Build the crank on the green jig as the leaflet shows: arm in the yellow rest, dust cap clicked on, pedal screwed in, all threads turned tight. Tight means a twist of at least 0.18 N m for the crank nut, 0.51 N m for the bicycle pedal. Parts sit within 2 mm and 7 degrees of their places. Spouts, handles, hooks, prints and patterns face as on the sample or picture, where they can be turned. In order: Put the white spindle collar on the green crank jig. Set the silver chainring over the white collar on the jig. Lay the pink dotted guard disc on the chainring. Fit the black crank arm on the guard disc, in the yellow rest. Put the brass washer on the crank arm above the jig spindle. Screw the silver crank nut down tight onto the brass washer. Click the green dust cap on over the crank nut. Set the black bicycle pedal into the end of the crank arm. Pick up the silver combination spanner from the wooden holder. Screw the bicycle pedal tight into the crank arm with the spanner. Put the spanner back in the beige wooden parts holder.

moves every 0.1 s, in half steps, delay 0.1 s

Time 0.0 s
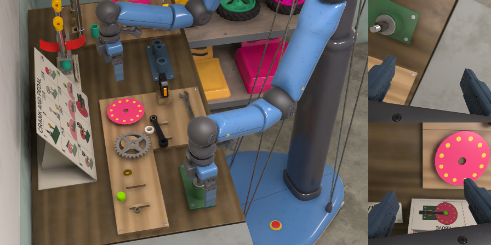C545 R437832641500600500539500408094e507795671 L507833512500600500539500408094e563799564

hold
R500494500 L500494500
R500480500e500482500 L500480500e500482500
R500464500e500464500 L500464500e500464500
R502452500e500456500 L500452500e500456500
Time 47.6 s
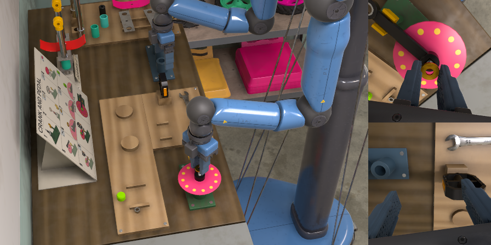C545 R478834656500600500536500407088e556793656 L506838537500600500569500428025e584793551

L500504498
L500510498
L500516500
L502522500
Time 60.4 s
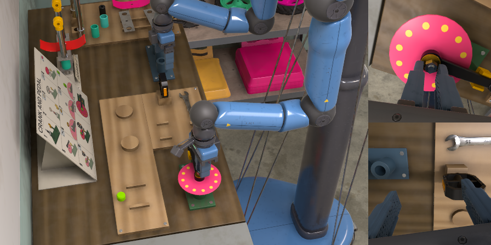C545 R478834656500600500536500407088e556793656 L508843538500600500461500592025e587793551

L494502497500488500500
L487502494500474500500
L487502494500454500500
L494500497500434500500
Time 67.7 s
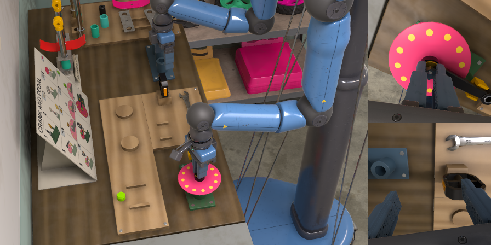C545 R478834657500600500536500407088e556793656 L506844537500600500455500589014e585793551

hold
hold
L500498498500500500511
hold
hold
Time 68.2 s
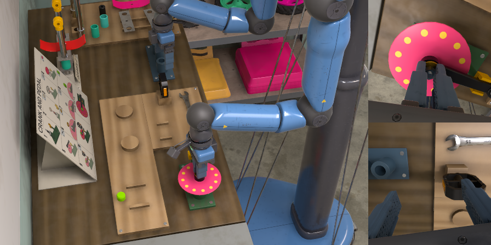C545 R478834657500600500536500407088e556793656 L506844537500600500463500593014e585793551

hold
hold
hold
L500500502500496500500
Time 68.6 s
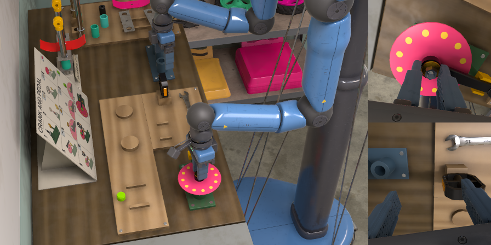C545 R478834656500600500536500407088e556793656 L506843537500600500463500593025e585793551

L500500502500478500500
L500500500500454500500
L500500500500426500500
L500498500500406500500
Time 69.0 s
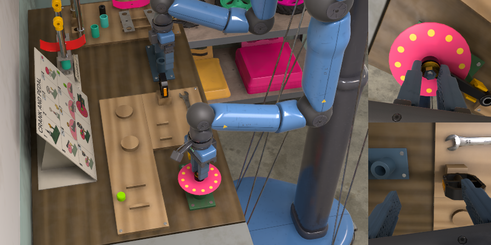C545 R478834656500600500536500407088e556793656 L506844537500600500441500581025e585793551

L500498500500396500500
L500500500500394500500
L500500500500394500500
L502500500500394500500
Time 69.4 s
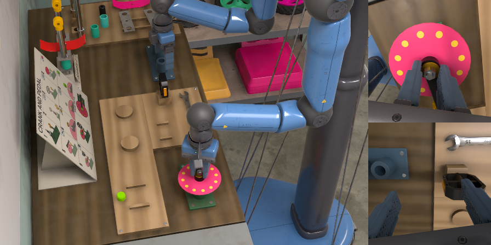C545 R478834656500600500536500407088e556793656 L506843537500600500401500516025e585793551

L502500500500394500500
L500500500500394500500
L500498500500394498500
L500498500500394498500
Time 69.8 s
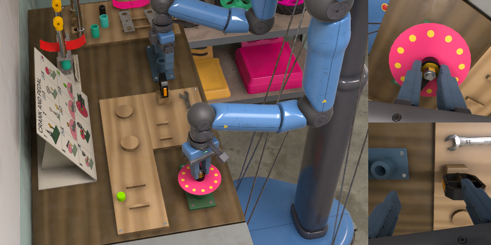C545 R478834656500600500536500407088e556793656 L506844537500600500420500440025e585793551

L500500500500394500500
L500500500500394500500
L500500500500394500500
L500500500500394500500
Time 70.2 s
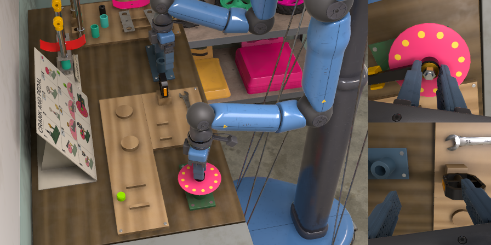C545 R478834656500600500536500407088e556793656 L506843537500600500488500401025e585793551

L500500500500394500500
L500500500500394500500
L500498500500394500500
L500498500500394500500
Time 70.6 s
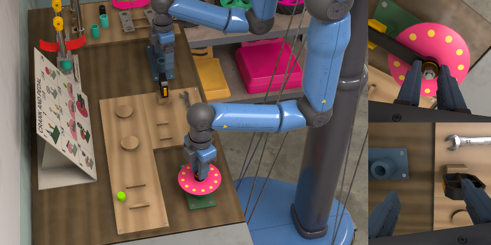C545 R478834656500600500536500407088e556793656 L506844537500600500563500422025e585793551

L500500500500394500500
L500500500500394500500
L500500500500394500500
L500500500500394500500
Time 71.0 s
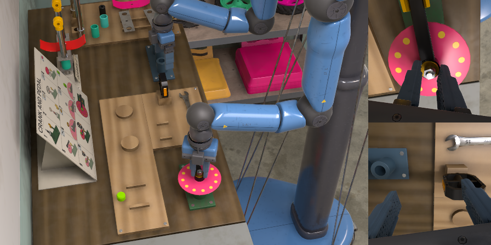C545 R478834656500600500536500407088e556793656 L506843537500600500600500492025e584793551

L500500500500394500500
L500498500500398500500
L502498500500416500500
L502500500500440500500
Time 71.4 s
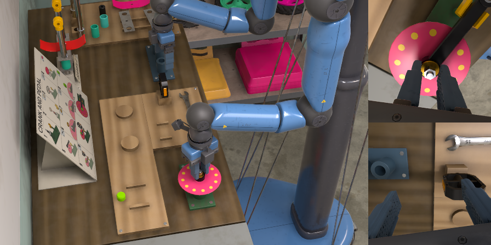C545 R478834656500600500536500407088e556793656 L506843537500600500577500564025e584793551

L500500500500468500500
hold
L500500500500498500500
L500500500500500500475
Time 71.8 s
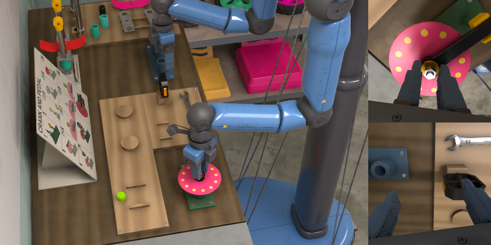C545 R478834656500600500536500407088e556793656 L506843537500600500562500578025e584793551

hold
hold
hold
hold
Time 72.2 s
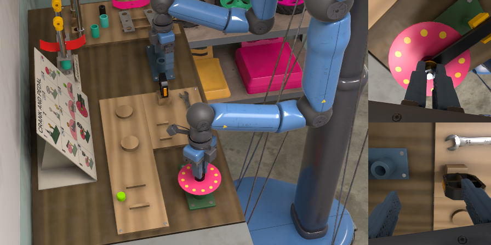C545 R478834656500600500536500407088e556793656 L506843537500600500562500578014e584793551

hold
L500500500498504500500
L500500500498522500500
L500500500500546500500
L500500500500574500500
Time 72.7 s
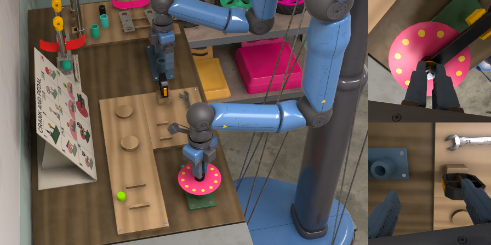C545 R478834656500600500536500407088e556793656 L506843537500600500571500570014e584793551

L500500500500594500500
L500500500500604500500
L500500500500606500500
L500500500500606500500
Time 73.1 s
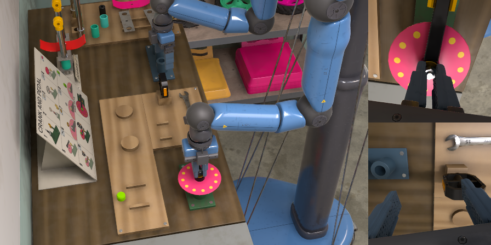C545 R478834656500600500536500407088e556793656 L506844537500600500600500506014e584793551

L502498500500606500500
L502498500500606500500
L502498500500606500500
L502498500500606500500
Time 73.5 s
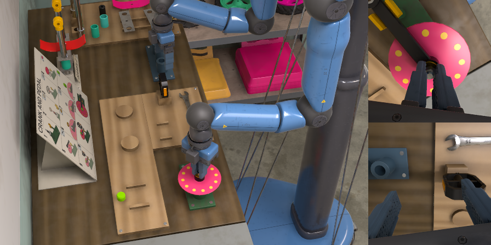C545 R478834656500600500536500407088e556793656 L506844537500600500574500433014e585793551

L502498500500606500500
L502498500500606500500
L502498500500606500500
L502498500500606500500
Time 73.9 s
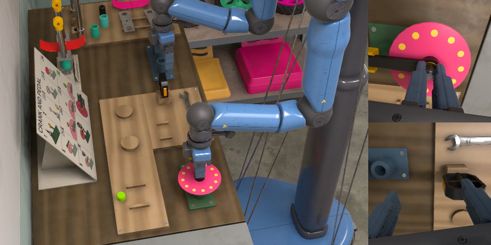C545 R478834656500600500536500407088e556793656 L506844537500600500503500400014e585793551

L502498500500606500500
L502498498500606500500
L502498498500606500500
L502498498500606500500
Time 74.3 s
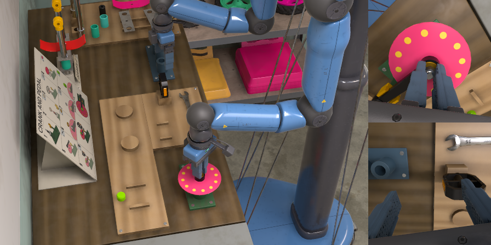C545 R478834656500600500536500407088e556793656 L506844537500600500430500428014e585793551

L502498498500608500500
L502498498500608500500
L502498498500608500500
L500498498500608500500
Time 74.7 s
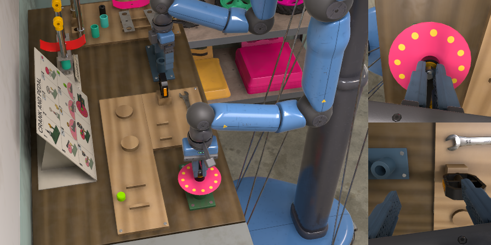C545 R478834657500600500536500407088e556793656 L506844537500600500400500500014e585793551

L500498498500608500500
L500498498500608500500
L500498498500604500500
L500498498500586500500
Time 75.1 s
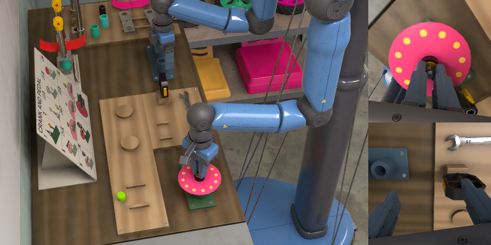C545 R478834657500600500536500407088e556793656 L506844537500600500430500572014e585793551

L500498498500562500500
L500498498500534500500
L500498498500512500500
hold
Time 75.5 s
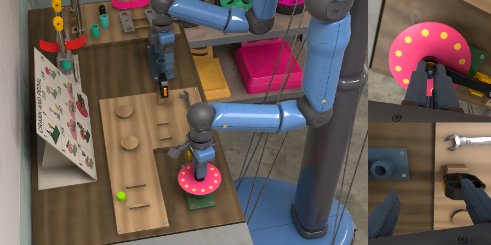C545 R478834657500600500536500407088e556793656 L506844537500600500462500593014e585793551

hold
L500498498500500500511
hold
hold
hold
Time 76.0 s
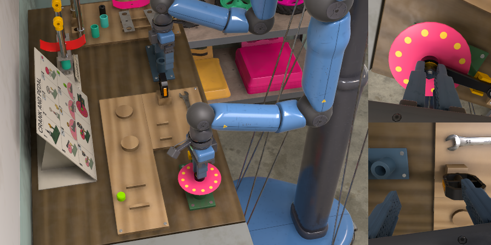C545 R478834656500600500536500407088e556793656 L506844537500600500463500593023e585793551

hold
hold
L500500502500488500500
L500500502500466500500
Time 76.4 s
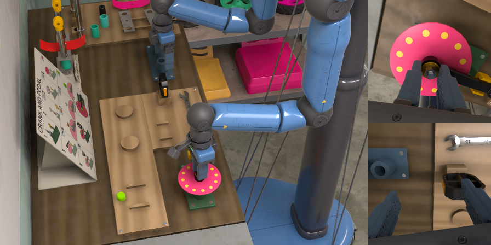C545 R478834656500600500536500407088e556793656 L506843537500600500462500592025e585793551

L500500500500440500500
L500500500500414500500
L500500500500398500500
L500498500500396500500
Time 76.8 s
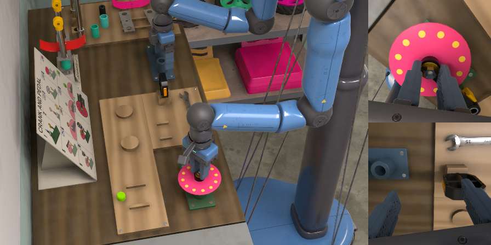C545 R478834656500600500536500407088e556793656 L506844537500600500421500561025e585793551

L502498500500394500500
L502500500500394500500
L500500500500394500500
L500500500500394500500
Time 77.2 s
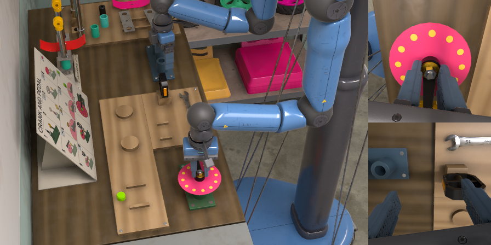C545 R478834656500600500536500407088e556793656 L506843537500600500401500486025e585793551

L500500500500394500500
L500500500500394498500
L500498500500394498500
L500498500500394500500
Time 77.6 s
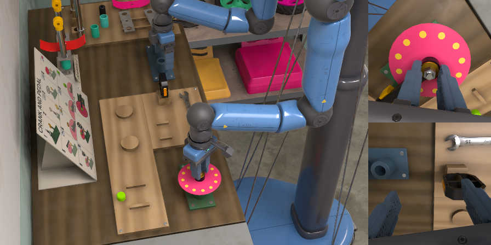C545 R478834656500600500536500407088e556793656 L506843537500600500442500419025e585793551

L500500500500394500500
L500500500500394500500
L500500500500394500500
L500500500500394500500
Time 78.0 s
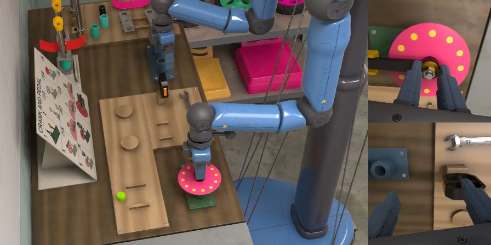C545 R478834656500600500536500407088e556793656 L506843537500600500518500402025e584793551

L500500500500394500500
L500498500500392500500
L500498500500394500500
L500500500500394500500
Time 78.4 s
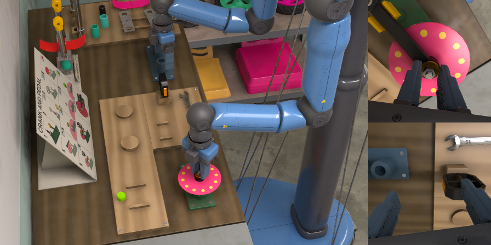C545 R478834656500600500536500407088e556793656 L506843537500600500584500446025e584793551

L500500500500394500500
L500500500500394500500
L502500500500394500500
L502500500500394500500
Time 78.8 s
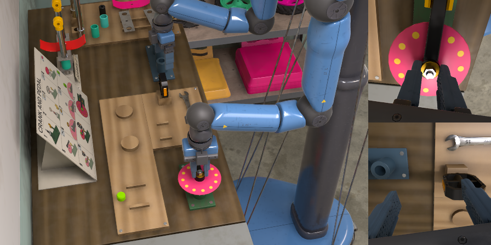C545 R478834656500600500536500407088e556793656 L506843537500600500597500523025e584793551

L500498500498406500500
L500498500498426500500
L500500500500454500500
L500500500500480500500
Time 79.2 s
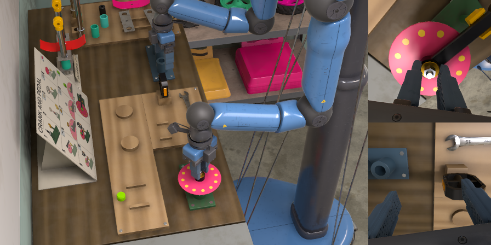C545 R478834656500600500536500407088e556793656 L506843537500600500565500576025e584793551

L500500500
hold
L500500500500502500475
hold
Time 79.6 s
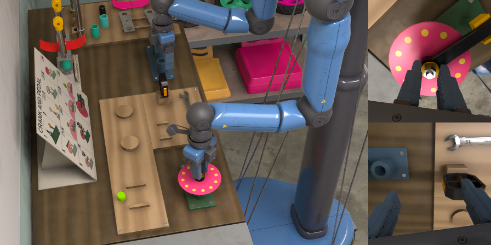C545 R478834656500600500536500407088e556793656 L506843537500600500561500579025e584793551

hold
hold
hold
hold
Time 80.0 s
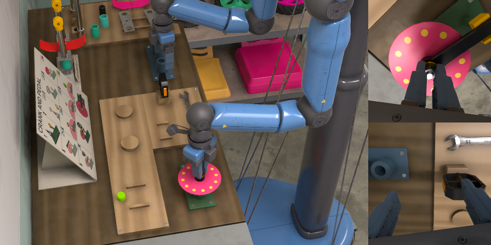C545 R478834656500600500536500407088e556793656 L506843537500600500562500579014e584793551

L500500500500512500500
L500500500500532500500
L500500500500558500500
L500500500500582500500
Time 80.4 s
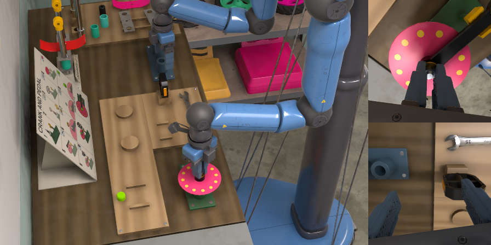C545 R478834656500600500536500407088e556793656 L506844537500600500574500567014e584793551

L500498500500598500500
L500498500502602500500
L500498500502602500500
L502498500500602500500
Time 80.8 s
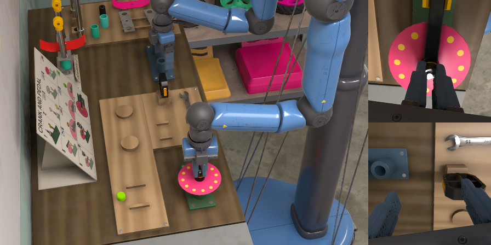C545 R478834656500600500536500407088e556793656 L506844537500600500600500500014e585793551

L502498500500604500500
L502498500500604500500
L502498500500602498500
L502498500500602498500
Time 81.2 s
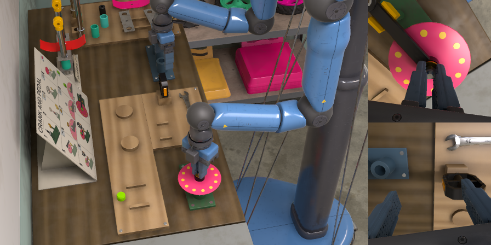C545 R478834656500600500536500407088e556793656 L506844537500600500571500430014e585793551

L502498500500604498500
L502498500500602498500
L502498500500602498500
L502498500500602498500
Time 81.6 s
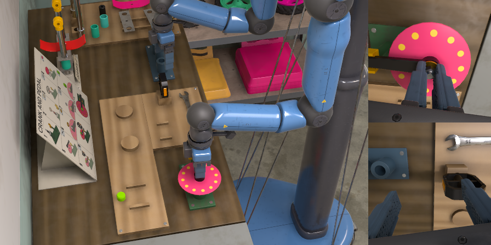C545 R478834656500600500536500407088e556793656 L506844537499600500501500400014e585793551

L502498498500604498500
L502498498500604498500
L502498498500604500500
L502498498500604500500
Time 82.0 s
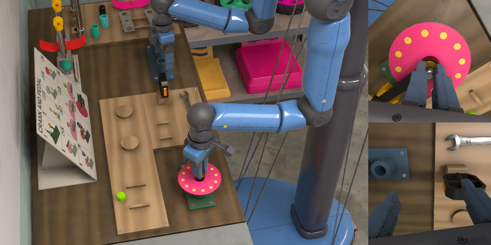C545 R478834657500600500536500407088e556793656 L506844537499600500431500428014e585793551

L502498498498604500500
L502498498498604500500
L502498498498604500500
L500498498498606500500
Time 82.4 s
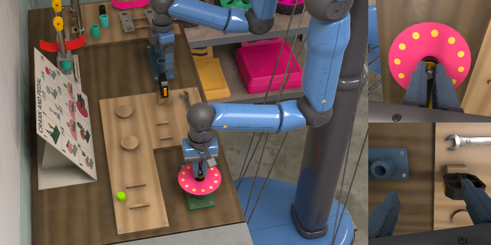C545 R478834656500600500536500407088e556793656 L506844537500600501400500496014e585793551

L500498498500596500500
L500498498500574500500
L500498498498548500500
hold
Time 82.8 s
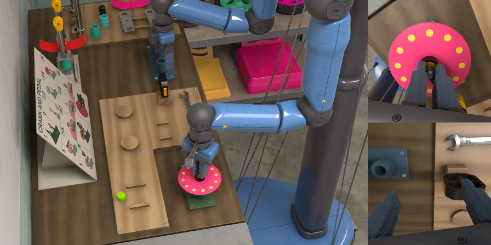C545 R478834657500600500536500407088e556793656 L506844537500600501416500554014e584793551

L500498498500508500500
hold
hold
L500500500500500500500
hold
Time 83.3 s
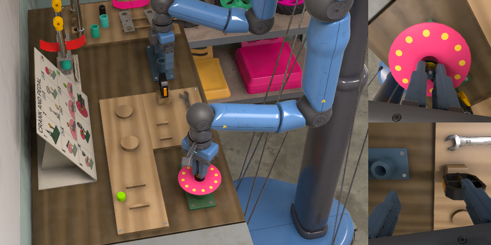C545 R478834657500600500536500407088e556793656 L506844537500600500419500558014e584793551

hold
hold
L500500500500500500515
hold
hold
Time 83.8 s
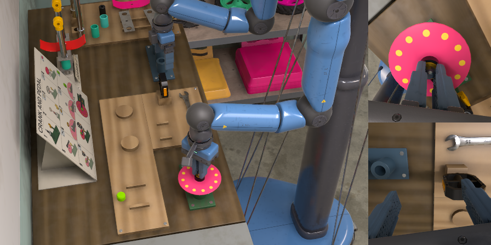C545 R478834656500600500536500407088e556793656 L506844537500600500419500558014e584793551

hold
hold
hold
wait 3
L492474499500498500500
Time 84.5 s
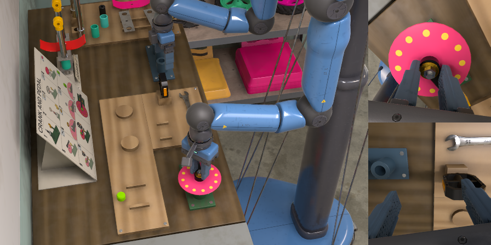C545 R478834656500600500536500407088e556793656 L506844537500600500419500558029e584793551

L482452497500490500511
L470462497500466500500
L462484497500442500500
L454496498500432500500
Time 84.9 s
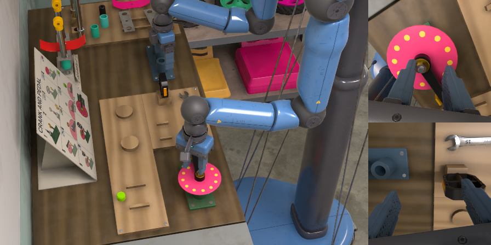C545 R478834656500600500536500407088e556793656 L501837536500600500410500543040e580793550

L450504497500430500500
L446514496500430500500
L444520496500430500500
L444522496500430500500
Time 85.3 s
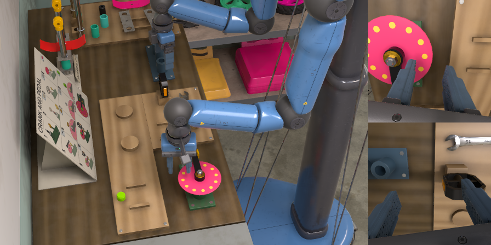C545 R478834656500600500536500407088e556793656 L490839536500600500400500491040e569792548

L446522496500430500500
L446524496500430500500
L448524497500430502500
L448524497498430502500
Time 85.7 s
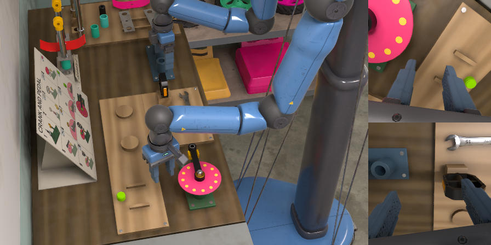C545 R478834656500600500536500407088e556793656 L478844535500600501419501441040e558790547

L448524497500430500500
L446524496500430500500
L446524496500430500500
L446522496500430502500
